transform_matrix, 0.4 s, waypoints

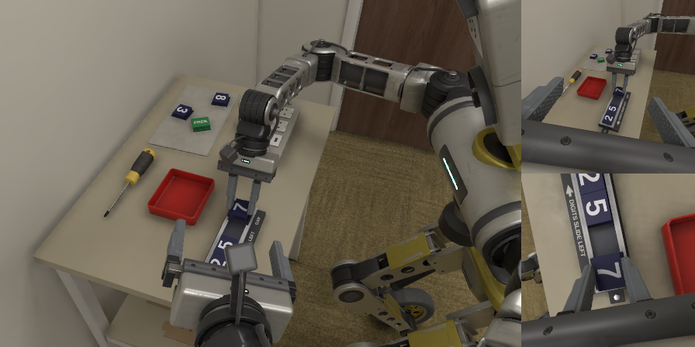R 474 -63 53, 14 40 -90, 95 -33 0, 35. L 486 210 314, 7 -95 -32, -95 4 -30, 110. Base. Camera 469 507 745, -4 -69 -72, -100 2 4
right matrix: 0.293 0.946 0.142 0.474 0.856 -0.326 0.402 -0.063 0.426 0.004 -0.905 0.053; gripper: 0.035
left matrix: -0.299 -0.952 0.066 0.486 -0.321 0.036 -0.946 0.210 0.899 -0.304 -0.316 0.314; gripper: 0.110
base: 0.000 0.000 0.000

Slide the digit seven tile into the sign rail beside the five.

right matrix: 0.294 0.945 0.143 0.474 0.855 -0.327 0.402 -0.063 0.427 0.005 -0.904 0.049; gripper: 0.023
